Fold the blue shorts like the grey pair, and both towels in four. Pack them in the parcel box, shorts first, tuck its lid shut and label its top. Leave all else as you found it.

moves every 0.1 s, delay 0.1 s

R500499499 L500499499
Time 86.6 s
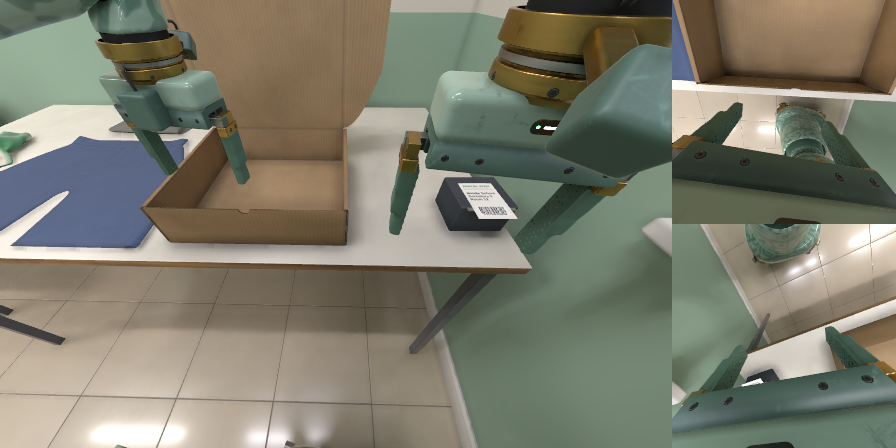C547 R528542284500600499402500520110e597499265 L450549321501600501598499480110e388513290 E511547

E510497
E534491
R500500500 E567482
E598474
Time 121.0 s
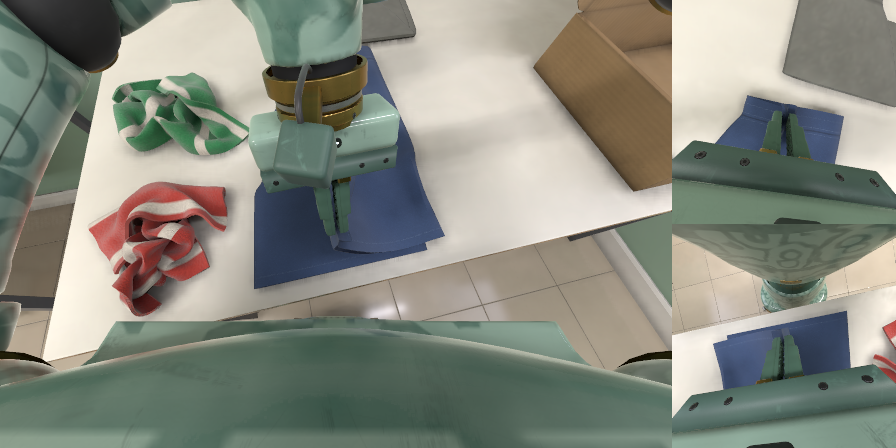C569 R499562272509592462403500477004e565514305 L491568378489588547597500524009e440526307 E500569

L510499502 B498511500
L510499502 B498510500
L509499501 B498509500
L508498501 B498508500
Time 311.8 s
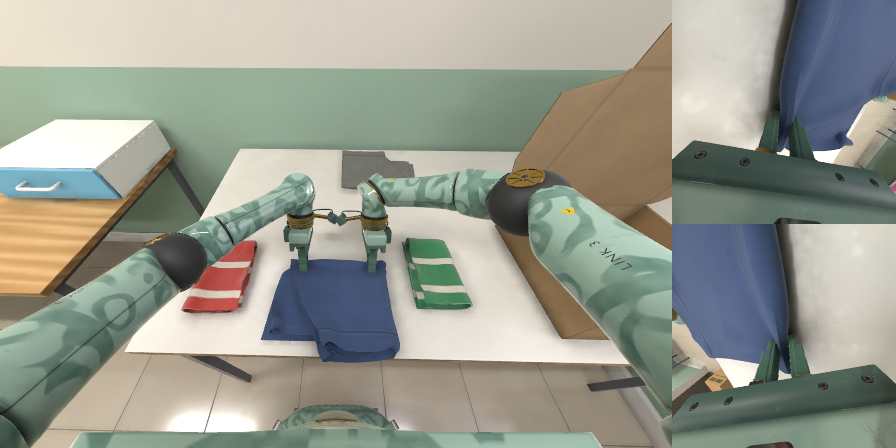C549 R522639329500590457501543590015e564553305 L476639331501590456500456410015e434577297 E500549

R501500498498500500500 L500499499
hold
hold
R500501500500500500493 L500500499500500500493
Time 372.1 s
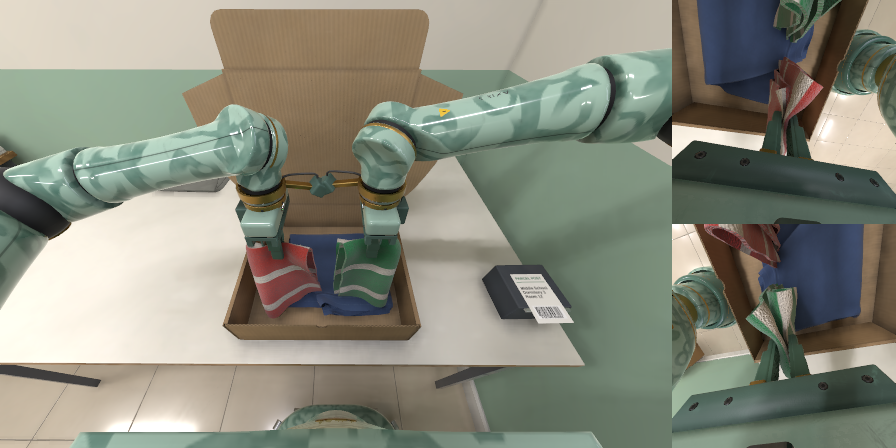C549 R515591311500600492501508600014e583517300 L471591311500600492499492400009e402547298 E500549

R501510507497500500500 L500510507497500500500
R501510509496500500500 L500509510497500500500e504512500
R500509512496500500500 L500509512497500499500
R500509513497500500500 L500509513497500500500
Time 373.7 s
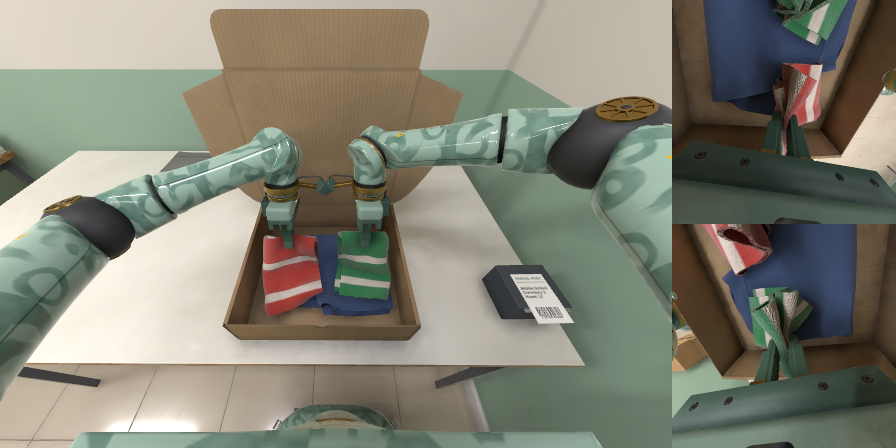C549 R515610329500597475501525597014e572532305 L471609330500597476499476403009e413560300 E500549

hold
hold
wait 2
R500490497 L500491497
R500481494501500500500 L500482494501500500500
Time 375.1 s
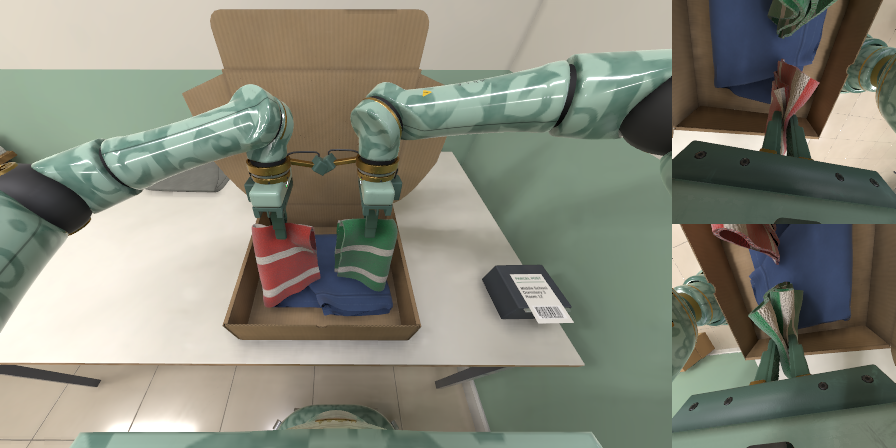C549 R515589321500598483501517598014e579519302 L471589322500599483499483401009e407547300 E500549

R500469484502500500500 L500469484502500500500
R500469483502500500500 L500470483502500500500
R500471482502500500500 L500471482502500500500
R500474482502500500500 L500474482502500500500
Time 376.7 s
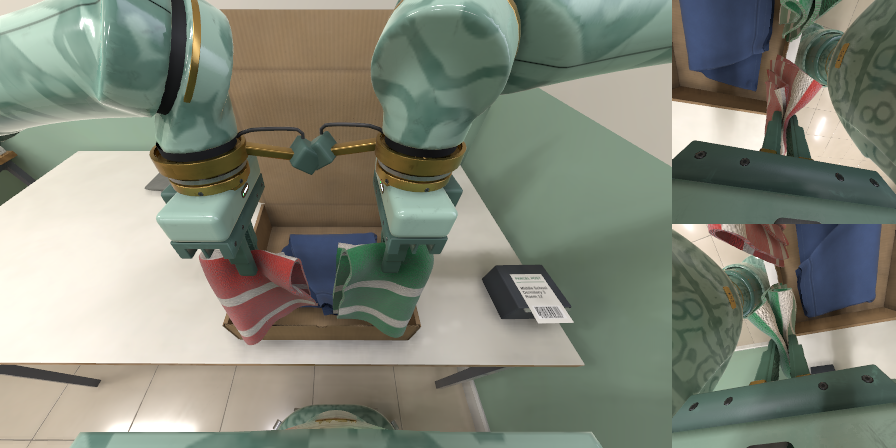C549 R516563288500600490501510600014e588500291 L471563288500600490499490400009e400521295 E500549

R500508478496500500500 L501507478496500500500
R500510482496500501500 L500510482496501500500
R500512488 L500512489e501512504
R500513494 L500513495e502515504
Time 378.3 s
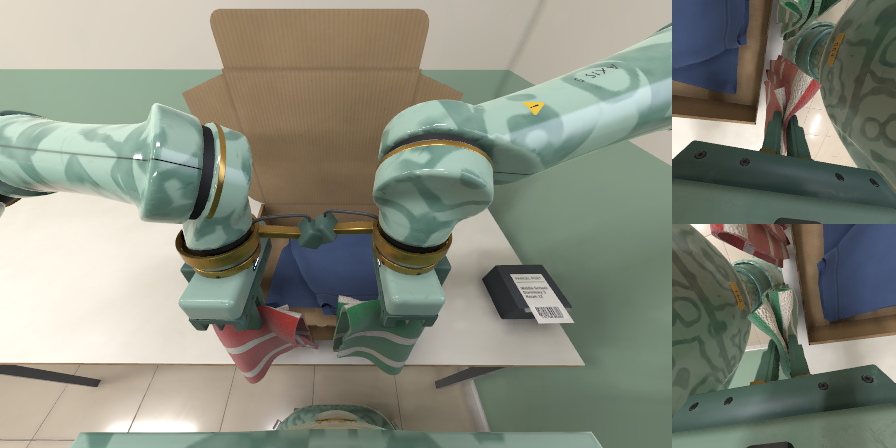C549 R516579276500599485501515599014e586509296 L472579277499599485499485401009e402533298 E500549

hold
hold
hold
hold
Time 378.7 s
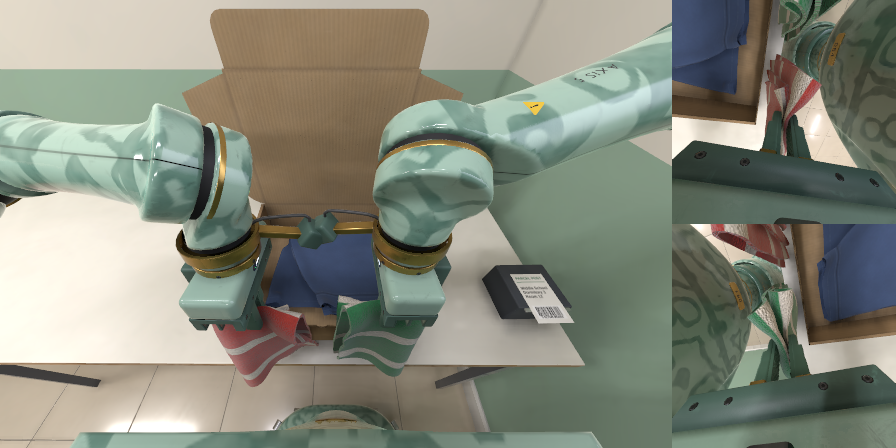C549 R516579276500599485501515599014e586509296 L472579277499599485499485401009e402533298 E500549

hold
hold
hold
hold
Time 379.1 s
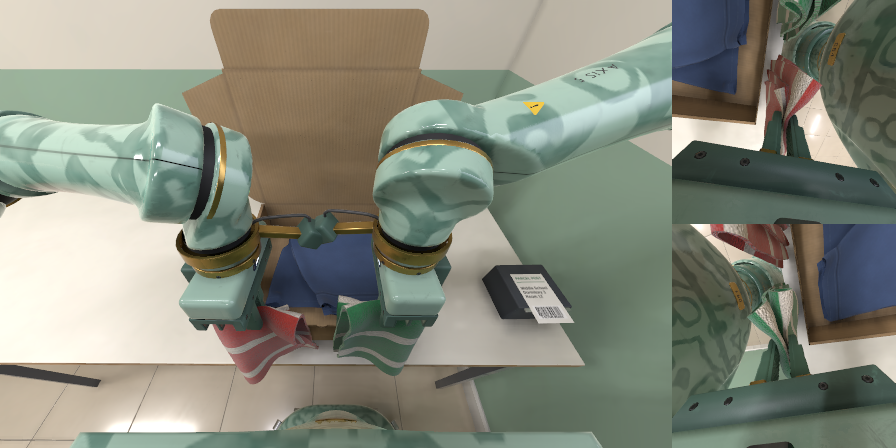C549 R516579276500599485501515599014e586509296 L472579277499599485499485401009e402533298 E500549

hold
hold
hold
hold
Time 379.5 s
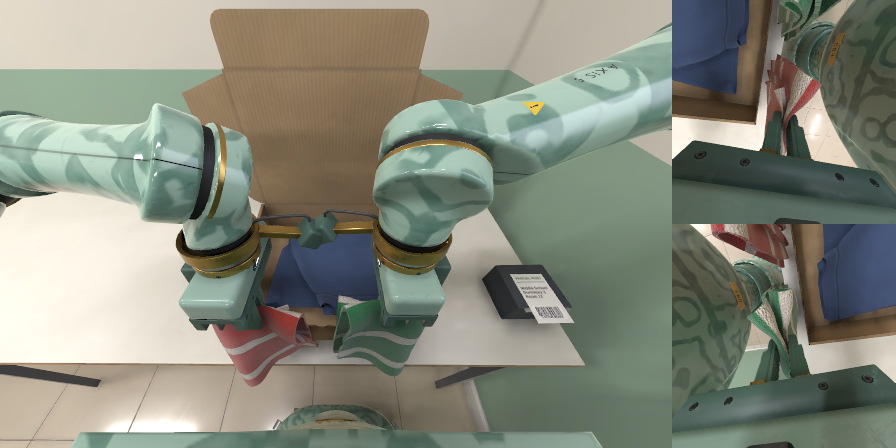C549 R516579276500599485501515599014e586509296 L472579277499599485499485401009e402533298 E500549

hold
hold
hold
hold
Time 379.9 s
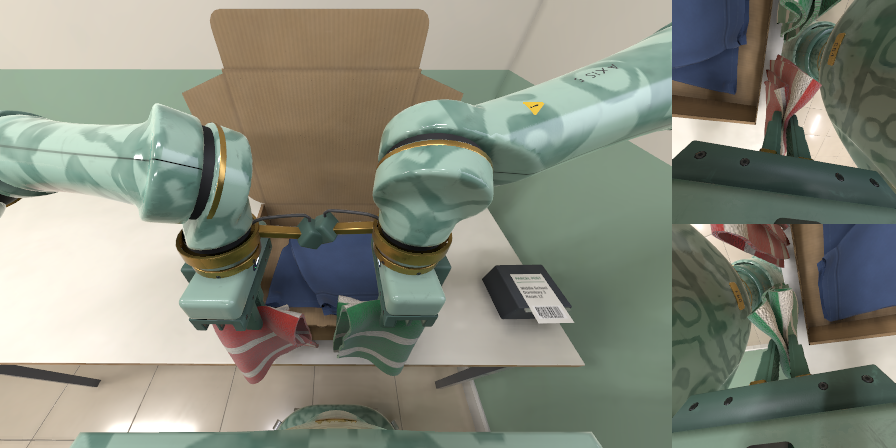C549 R516579276500599485501515599014e586509296 L472579277499599485499485401009e402533298 E500549

hold
hold
hold
hold
R500508501499500499500 L500508500499500500500
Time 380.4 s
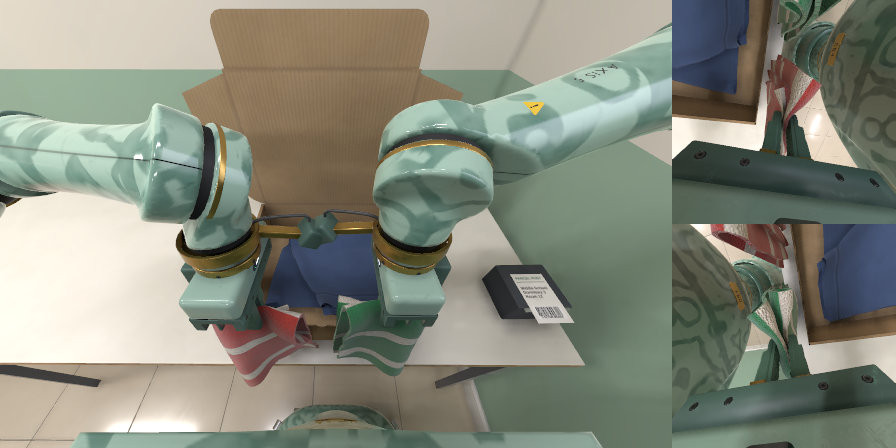C549 R516579276500599485501515599014e586509296 L472579277499599485499485401009e402533298 E500549

R500516502497500499500 L500516502498500500500
R500517504496500500500 L500517504497500499500
R500515505497500501500 L500514505497500499500
R500512506498501500500 L500511506498500500500
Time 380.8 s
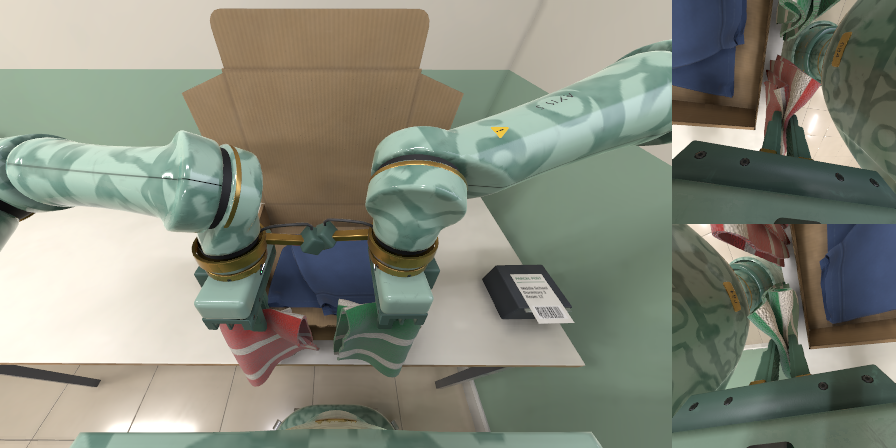C549 R516585278500598481501519598014e585513298 L472585278500598481499481402009e401538298 E500549

R501510508498500500500 L500510508498500500500
R500508511498500500500 L500509511498500500500
R500507513 L500508513498500500500
R500507514499500500500 L500506515
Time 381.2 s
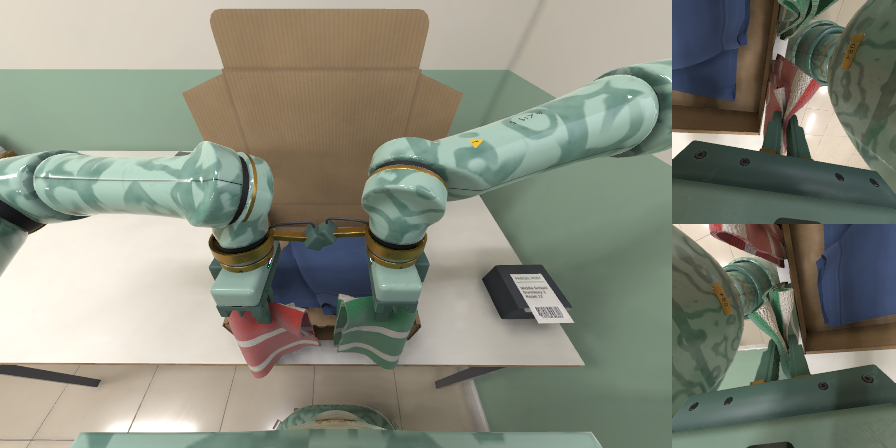C549 R516590282500598478501522598014e586517299 L472590282500598478499478402009e400543297 E500549

R500506515498500500500 L500506515499500500500
R500506516 L500507515498500500500
R500507517499500500500 L500507516498500500500
R500508517499500500500 L500507517e502509500
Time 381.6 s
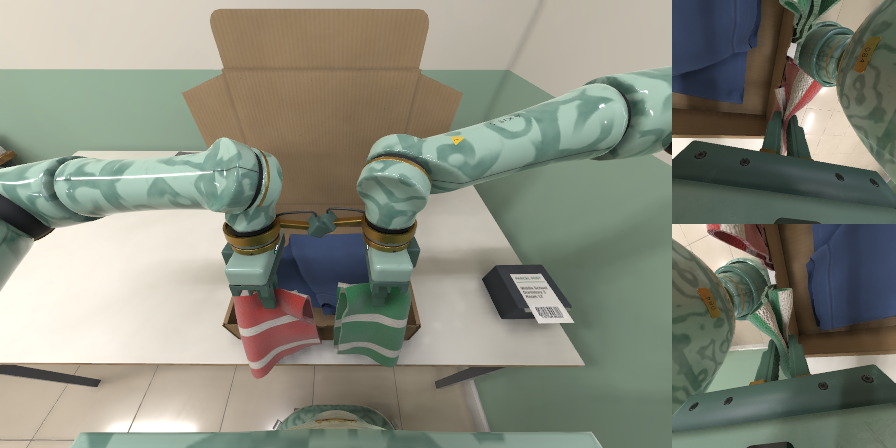C549 R516592288500597476501524597014e585519300 L472592288500597476499476403009e400546297 E500549

R500508517499500500500 L500507517499500500500e502510500
R500507518499500500500 L500507518499500500500
R500507519499500500500 L500508518499500500500
R500508519499500500500 L499508519499500500500
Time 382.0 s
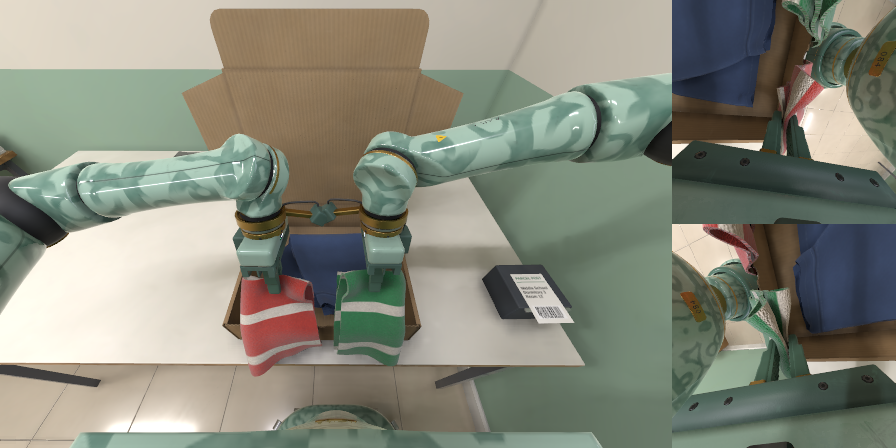C549 R515596297500596474501526596014e584521301 L472596297500597474499474403009e401549297 E500549

R500508519499500500500 L499507520499500500500
R500507519499500500500 L500507519499500500500
R500508518499501500500 L500508518499500500500
R500508517499501500500 L500508516499500500500
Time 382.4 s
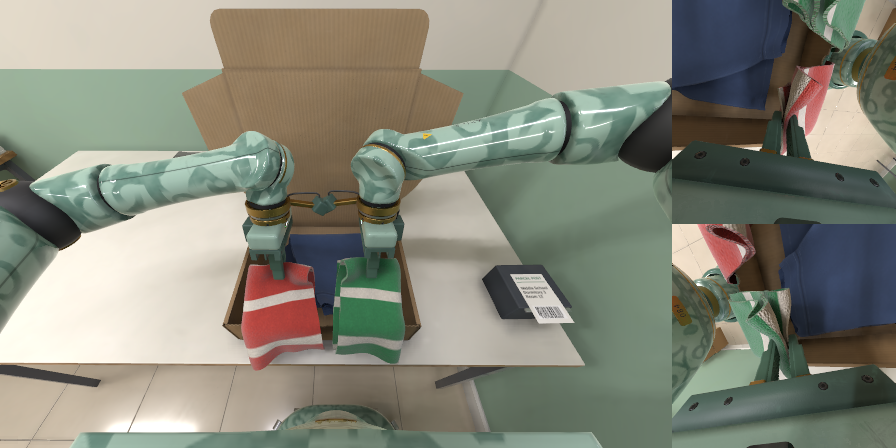C549 R515600305500596472501528596014e582524302 L471600306500596472499472404009e403552298 E500549

R500508515499500500500 L500508515499500500500
R500509513 L500509514499500500500
R500509513499500500500 L500509513
R500509512 L500509512499500500500
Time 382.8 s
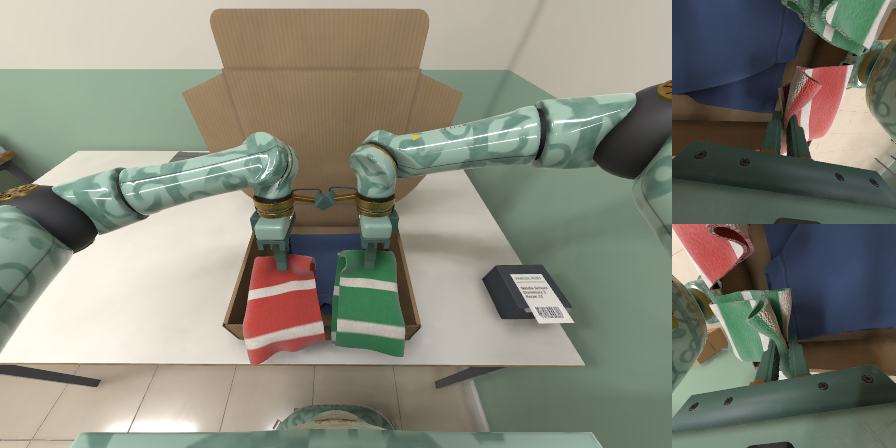C549 R515604312500595470501530595014e580527303 L471604312500595470499470405009e406554299 E500549

R500510511499500500500 L500510511
R501511510 L500511510
R500510510499500500500 L500510510499500500500
R500510510 L500510510e507510500
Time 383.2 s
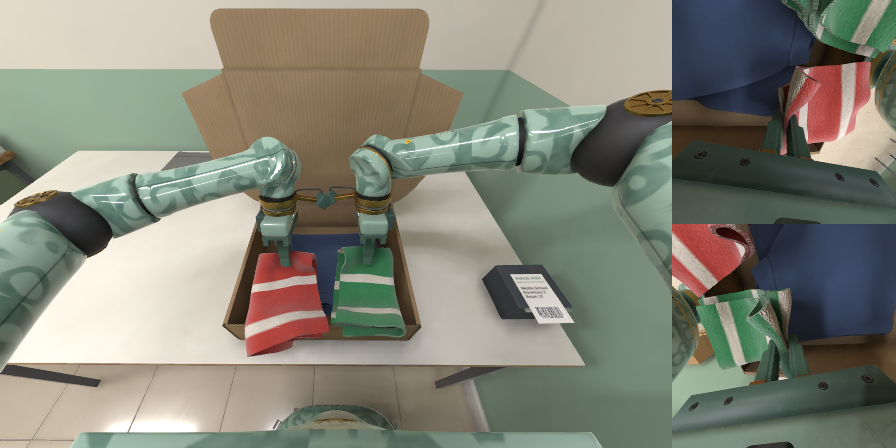C549 R515608317500595469501531595014e577530304 L471608317499595469499469405009e408557299 E500549

R500510509499500500500 L500510510499500500500
R500510509499500500500 L500510509
R500510508 L500509509499500500500
R500510508499500500500 L500510508
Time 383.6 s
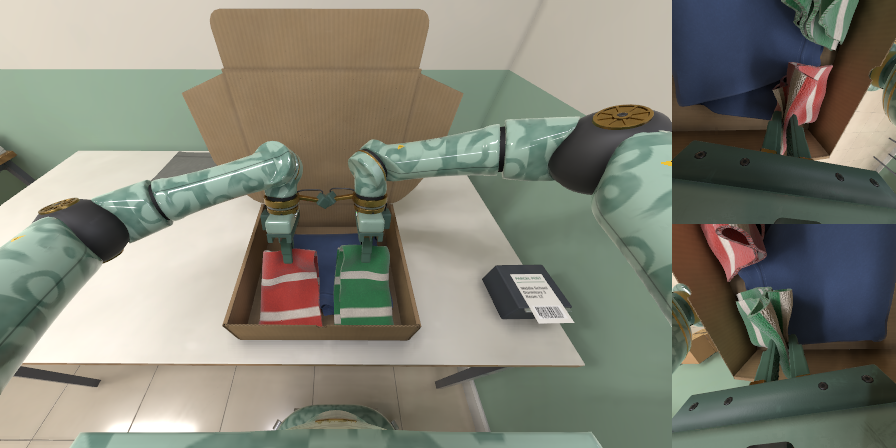C549 R515613321500594467501533594014e574534305 L471613322499594467499467406009e411561299 E500549

R500509508 L500509508499500500500
R500508508 L500508508
R500508508 L500508508
R500508508 L500508507
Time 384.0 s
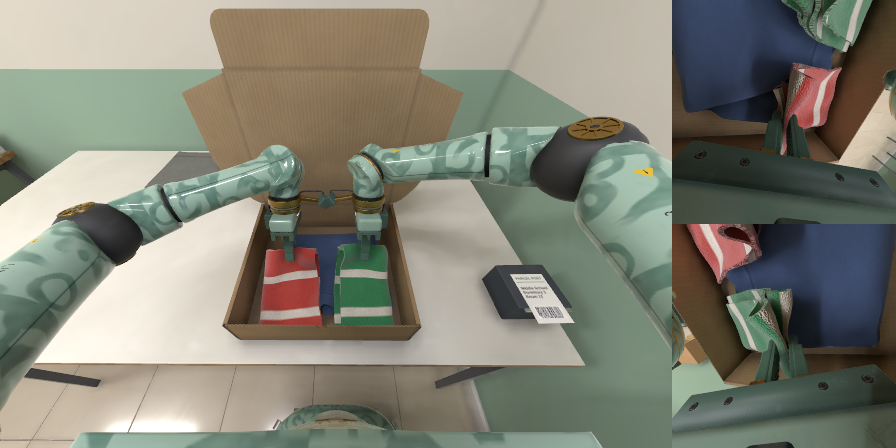C549 R515617325499594466501534594014e571537306 L471617326499594466499466406009e415563299 E500549

R500508507 L500508507
R500507507 L500507507
R500507507 L500507507
R500507507 L500507507
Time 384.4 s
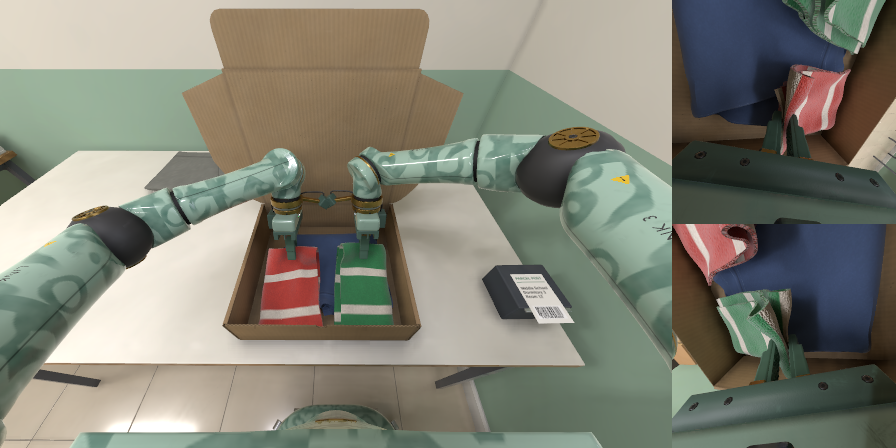C549 R515621329499594466501534594014e568540306 L471621329499594466499466406009e417565300 E500549

R500506506500500499500 L500506506
L500503503
hold
hold
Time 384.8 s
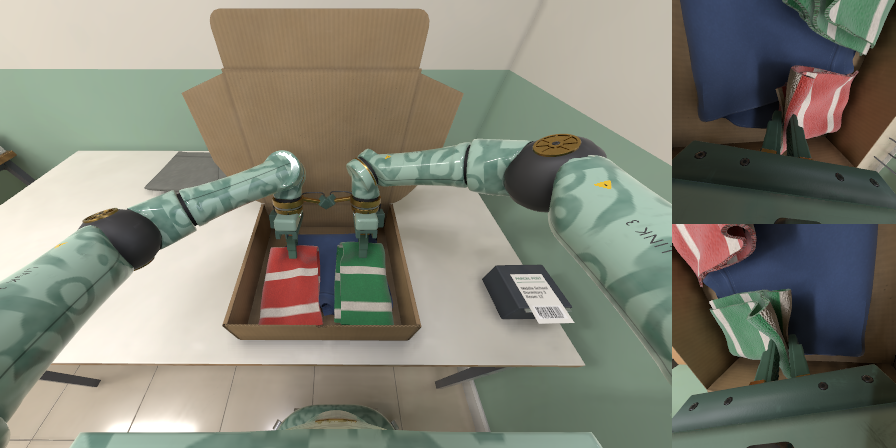C549 R515623331500594466501534594014e566542306 L471623331499594466499466406009e420566300 E500549

R500500500
R500500500
hold
hold
R500499506501500500500 L500500506501500500500
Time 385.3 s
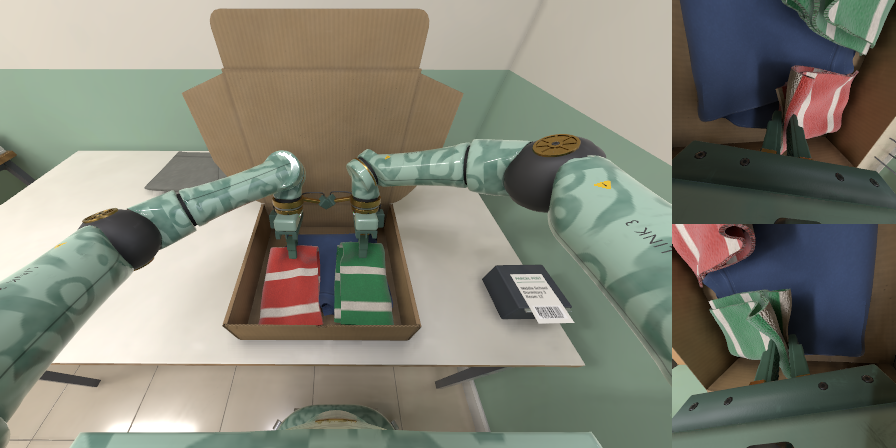C549 R515623331500594466501534594014e565542306 L471623331499594466499466406009e420566300 E500549

R500500513502500500500 L500500513502500500500
R500500514503500500500 L500500515503500500500
R500500513504500500500 L500500513504500500500
R500500512504500500500 L500500511504500500500
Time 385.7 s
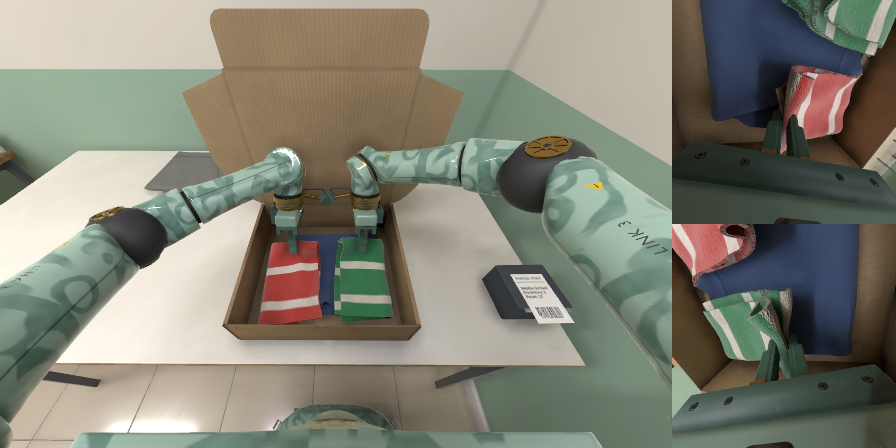C549 R515623335500595468501532595014e563543307 L471623336499595468499468405009e422566300 E500549

R500501511504500500500 L500501511504500500500
R500501509504500500500 L500501510504500500500
R500501508503500500500 L500501508504500500500
R499502507503500500500 L500502507504500500500
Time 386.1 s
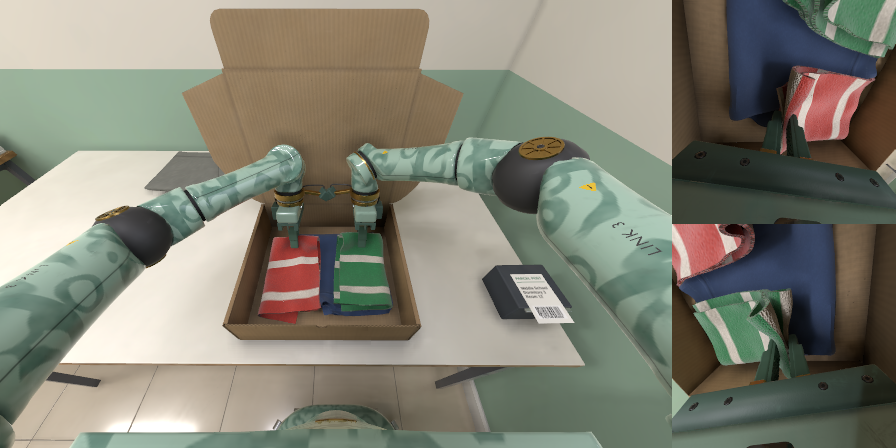C549 R515624340500597474501526597014e562543307 L471624341499596473499473404009e424566301 E500549

R500504506504500500500 L500504507504500500500
R500505506504500500500 L500505506504500499500
R500506505504500500500 L501506505504500499500
R500507504504500500500 L500507504505500500500
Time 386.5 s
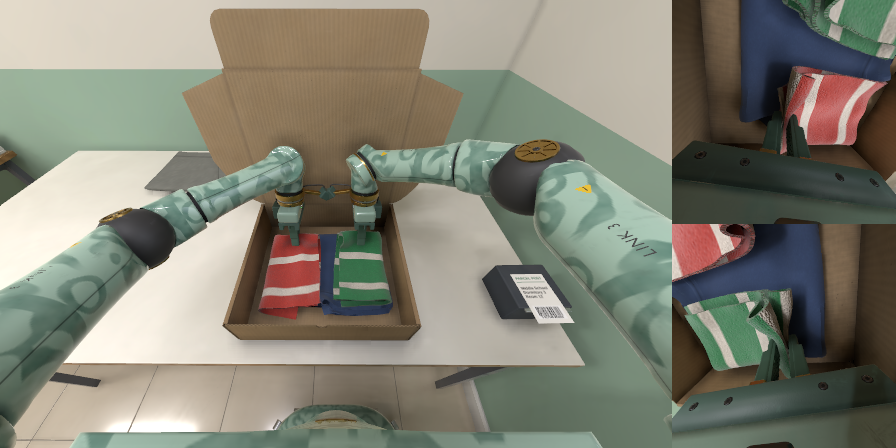C549 R515626343500598479501521598014e561544307 L471626344500598478499478402009e424567300 E500549

R500507503504500500500 L500508503505500500500
R500507502504500500500 L500507502504500500500
R500506501503500500500 L500506501504500500500
R500505501503500500500 L500505500504500500500
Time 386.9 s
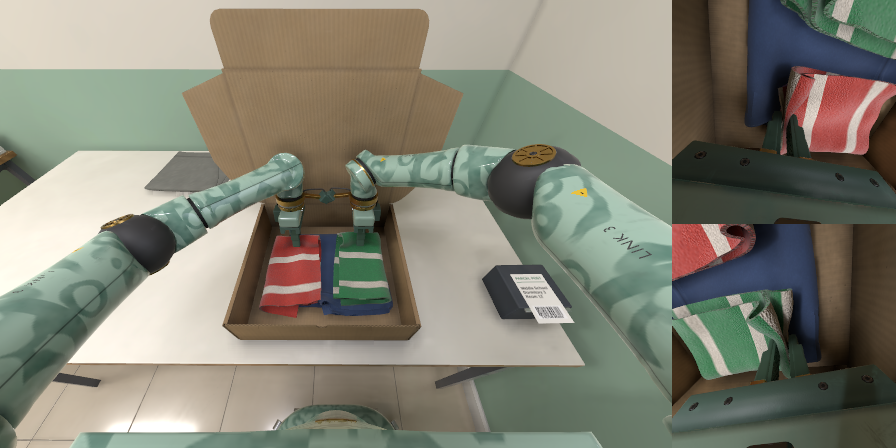C549 R515629345500599484501516599014e562545307 L471629345500599484499484401009e424569299 E500549

R500505500503500500500 L500505500504500500500
R500503500
R500501500501500500500
hold
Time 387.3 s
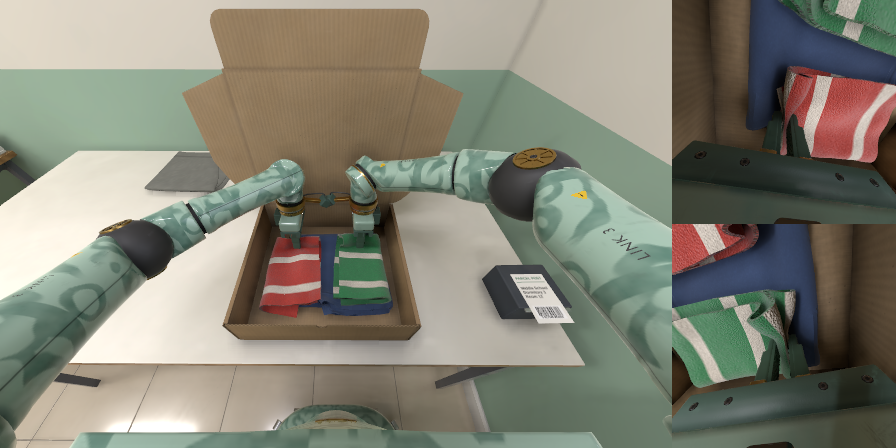C549 R515631345500599488501512599013e562546306 L471631345500599488499488401009e422571299 E500549

L500500500
R500499500501500500510 L500500501501500500510
R500498503504500500506 L500499503504500500500
R500498505508500500515 L500498505508500500523
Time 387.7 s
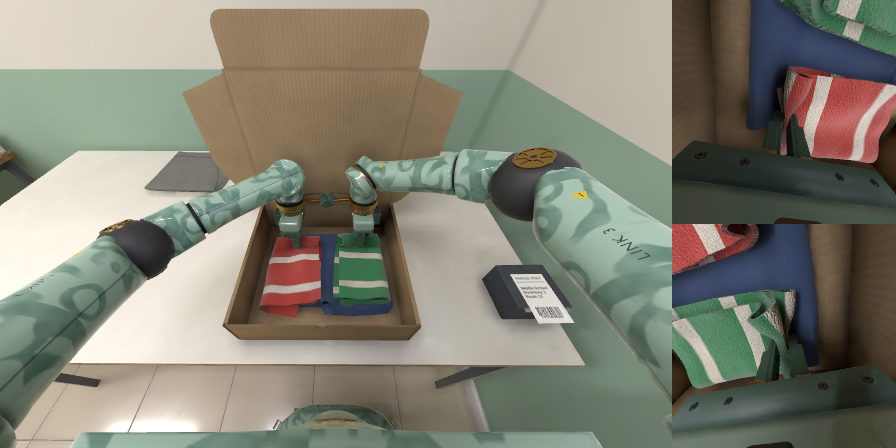C549 R515632345500599488501512599023e563546306 L471631346500599489499489401015e423571299 E500549

R500497506510500500500 L500498506510500500500
R500497507510500500500 L500498507510500500500
R500498508509500500500 L500498508509500499500
R500498509509500500500 L500498509509500499500
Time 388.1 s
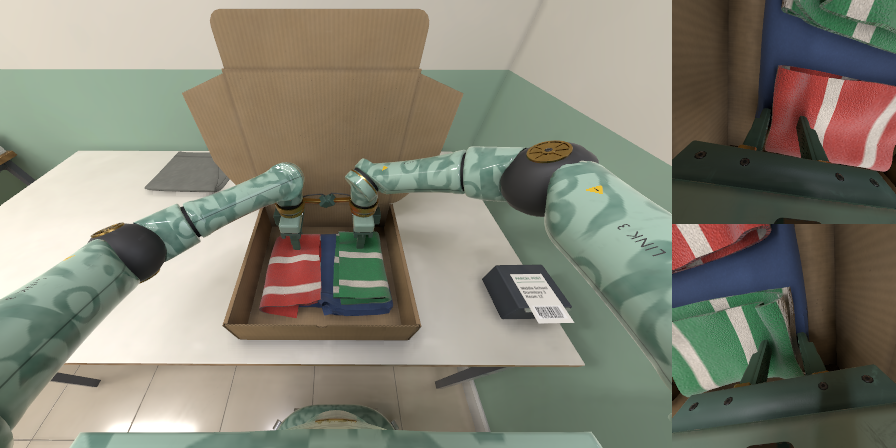C549 R515631348500600502501498600038e565544307 L471631349500600502499502400038e419572297 E500549

R500497510509500500500 L500497509509500500500
R500497510508500500500 L500496509508500500500
R500497508508500500500 L500496508508500500500
R499495506508500500500 L500496506508500500500
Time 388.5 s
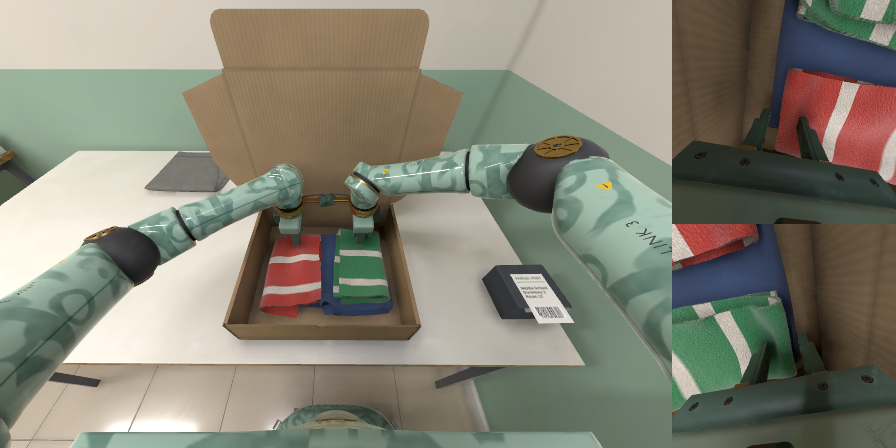C549 R515630353501599514501486599038e567542306 L470630353500599515499515401038e417572296 E500549

R499489502 L500491502
R500484499 L500485499
R500480497499500500500 L500479497499500500500
R500477496498500500500 L500477495498500500500
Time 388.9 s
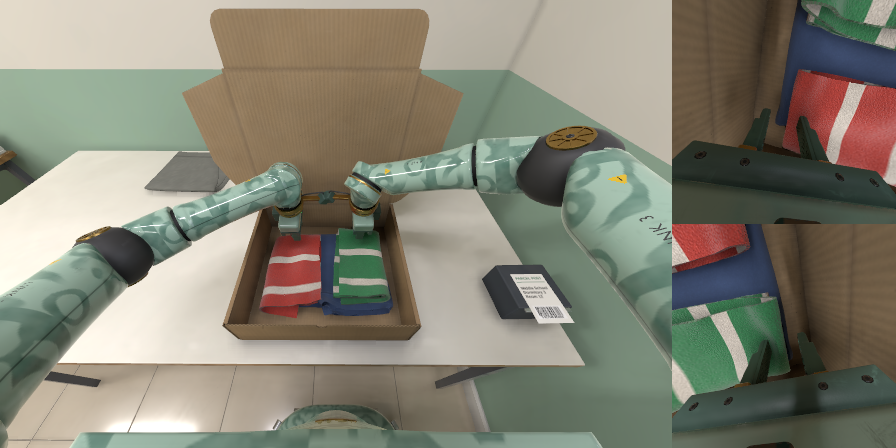C549 R515627354501598522501478598038e568539306 L471627354500598522499522402038e415571296 E500549

R500478491495500501500 L500478492495500500500
R500479487491500501500 L500479488491500500500
R501480482490500500500 L500480482490500500500
R500480478490500499500 L500480477490500500500
